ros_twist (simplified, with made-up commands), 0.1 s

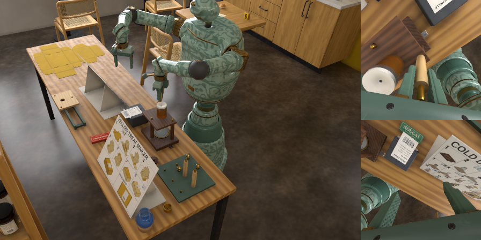R 467 -243 349, 1 0 -100, 66 -76 0, 79. L 387 5 239, 0 0 -100, -83 -57 0, 21. Base. Camera 1222 1173 1292, -49 -58 -65, -78 62 4

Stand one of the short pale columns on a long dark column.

right_twist: {linear: {x: 0.000, y: 0.000, z: 0.000}, angular: {x: 0.00, y: 0.00, z: 0.00}}
right_gripper: {position: 0.079}
left_twist: {linear: {x: -0.004, y: 0.001, z: -0.003}, angular: {x: 0.00, y: 0.00, z: 0.00}}
left_gripper: {position: 0.038}
cmd_vel: {linear: {x: 0.000, y: 0.000}, angular: {z: 0.00}}
